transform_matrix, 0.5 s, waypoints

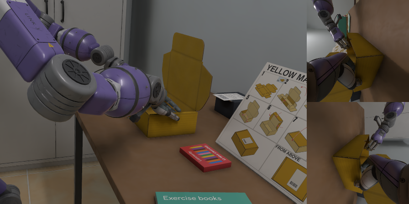R 579 -120 823, 79 -1 -61, 2 100 0, 4, tips 12 36 124, 20 55 126, 4 56 125, -12 52 122. L 579 119 823, 79 0 -61, -1 100 0, 5, tips 12 -34 124, 21 -53 125, 4 -54 125, -12 -48 122. Base. Camera 127 -961 1172, 39 87 -31, 92 -38 8
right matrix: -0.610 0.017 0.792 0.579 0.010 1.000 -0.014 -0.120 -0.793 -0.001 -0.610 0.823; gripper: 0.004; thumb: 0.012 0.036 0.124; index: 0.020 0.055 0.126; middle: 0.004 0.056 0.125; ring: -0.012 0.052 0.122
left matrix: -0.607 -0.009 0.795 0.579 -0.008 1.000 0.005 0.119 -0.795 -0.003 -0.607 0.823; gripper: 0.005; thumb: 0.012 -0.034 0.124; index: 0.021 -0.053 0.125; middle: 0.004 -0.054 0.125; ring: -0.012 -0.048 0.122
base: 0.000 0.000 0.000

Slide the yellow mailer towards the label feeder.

right matrix: -0.609 0.018 0.793 0.578 0.010 1.000 -0.015 -0.120 -0.793 -0.001 -0.609 0.824; gripper: 0.000; thumb: 0.019 0.057 0.116; index: 0.021 0.044 0.121; middle: 0.004 0.051 0.123; ring: -0.012 0.049 0.121
left matrix: -0.606 -0.009 0.795 0.578 -0.009 1.000 0.005 0.119 -0.795 -0.004 -0.606 0.825; gripper: 0.000; thumb: 0.017 -0.054 0.117; index: 0.020 -0.041 0.120; middle: 0.005 -0.048 0.122; ring: -0.012 -0.046 0.120
